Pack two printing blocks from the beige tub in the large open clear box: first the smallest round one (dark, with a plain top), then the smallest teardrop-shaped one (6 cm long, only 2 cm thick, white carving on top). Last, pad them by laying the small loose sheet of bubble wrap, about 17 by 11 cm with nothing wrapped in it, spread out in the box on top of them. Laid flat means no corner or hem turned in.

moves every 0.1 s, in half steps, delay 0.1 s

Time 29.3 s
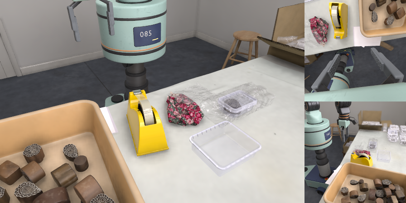C534 R463548395500600500414500450080e479430468

hold
R500502500
R500512500e500514500
R500528500e500530500
R499546501e500546500
R499560501e500556497
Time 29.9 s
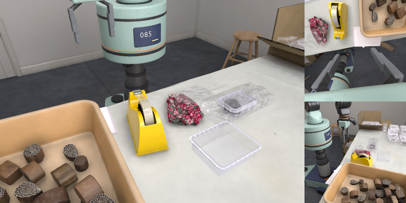C534 R463550395500600500414500450080e479432468

R499566501e498560496
R500564500e500560497
R500562500e500560497
R500558500e500558500
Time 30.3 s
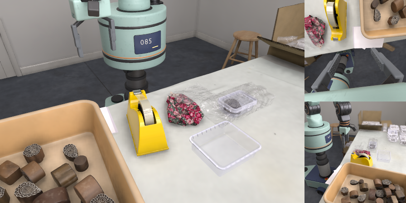C534 R463560395500600500414500450080e479441468

R500556500e500556500
R500554500e500554500
R500552500e500552500
R501550501e501552501
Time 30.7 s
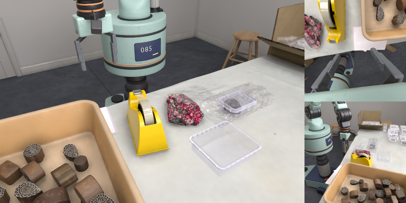C534 R463569395500600500414500450080e479451467

R501550501e500552503
R500550503e500554503
R499548501e500554503
R499540501e500550506
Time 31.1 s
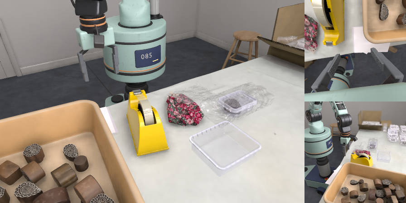C534 R463578395500600500414500450080e479459468

R500526500
hold
hold
hold
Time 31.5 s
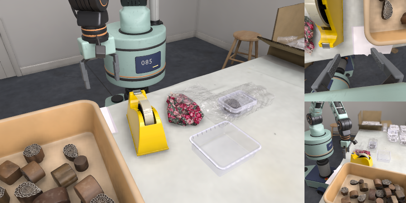C534 R463583395500600500414500450080e479465469

R494502478500486500463
R489502456500472500500
R484502435500458500500
R484502427500452500500
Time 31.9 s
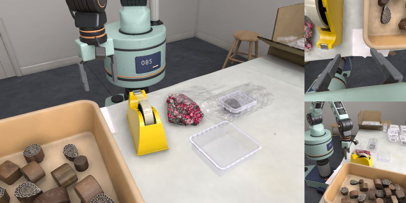C534 R462583391500600500418500442069e478467467

R483500423500450500500
R481500421500450500500
R481500421500450500500
R481500421499450499500
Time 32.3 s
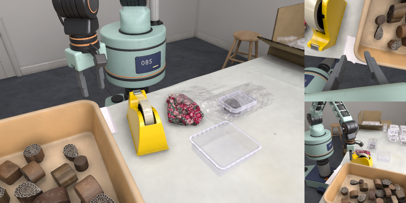C534 R459583379500600501437500422043e474474460

R481500421499450499500
R481502421499450499500
R481506424499450501500
R484510427499448501500
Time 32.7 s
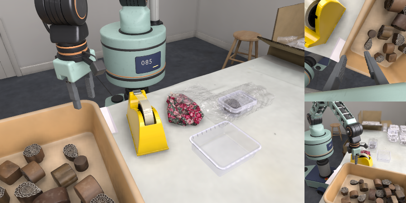C534 R457583366500600500461501408043e469484452

R486516434499448501500
R486522439500450500500
R487538444500458500500
R488554447500466500500
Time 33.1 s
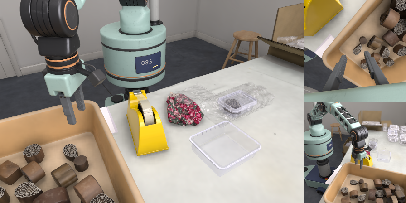C534 R454586355500600501489500401043e466497445

R491570458
R492576470
R495566485
R497550492
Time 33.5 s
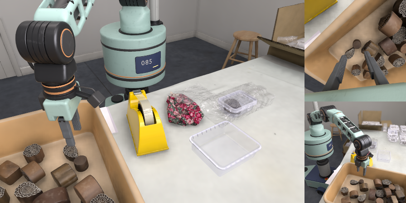C534 R453597349500600501500501400043e464512439

R500530497
R500516500
hold
hold
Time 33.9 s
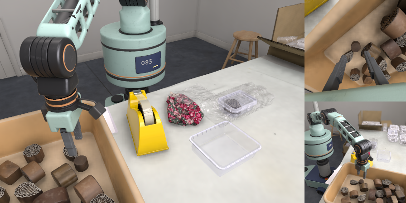C534 R453602348500600500500500400043e464517438

hold
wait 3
R500516500499496499500
R501534499499492499500
R501548499500490500500
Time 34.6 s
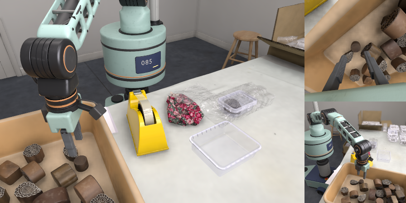C534 R453603348500600500501500400043e464517438

R501550499500492500500
R501546499500494500500
R500542500
R500542500
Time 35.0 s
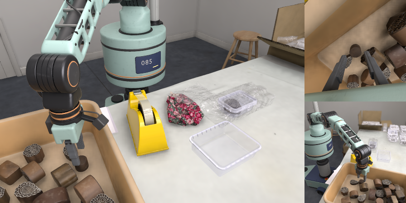C534 R453611348500600500505500400043e464522437

R500540500
R501536501
R500532500
R500520500
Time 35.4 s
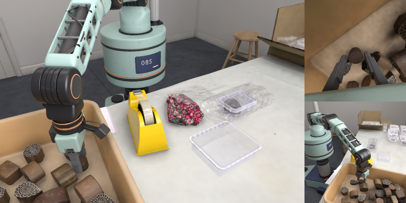C534 R453617348500600500506500400043e464526436

hold
hold
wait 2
R500500500500500500460
R500498500500500500460
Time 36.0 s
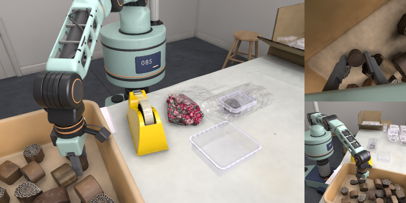C534 R453619348500600500506500400043e464528436

R500498500500500500460
hold
R500498500500500500461
hold
R500486503
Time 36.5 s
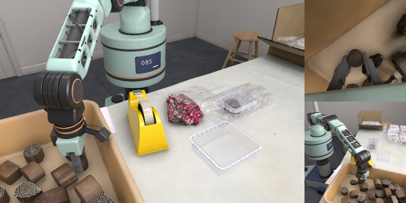C534 R453619347500600500506500400033e464528436

R500460503
R500424500
R500390500
R500368500
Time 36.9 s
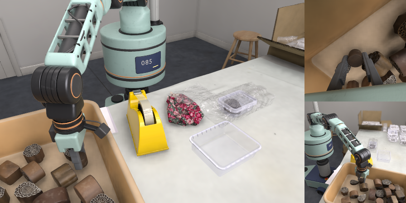C534 R453615348500600500506500400033e464525437

R501356501
R520362502500498500500
R552378506
R589408508
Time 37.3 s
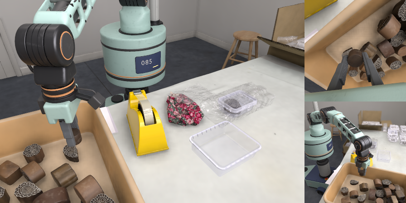C534 R453593347500600500506500400033e464513439

R619442512
R636470511500498500500
R643488512
R646494512500498500500
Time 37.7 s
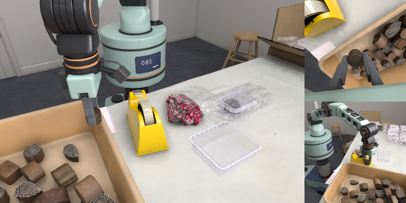C534 R470582349500600500507500400033e472503442

R647498511
R647498511501498499500
R649498512
R646498512
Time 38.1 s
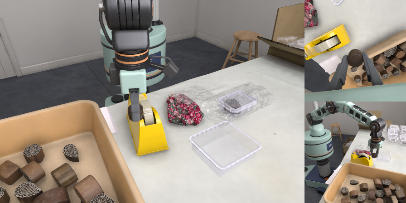C534 R493581351500600500508500400033e484501443

R649498512500498500500
R647502511
R646512512
R633532511
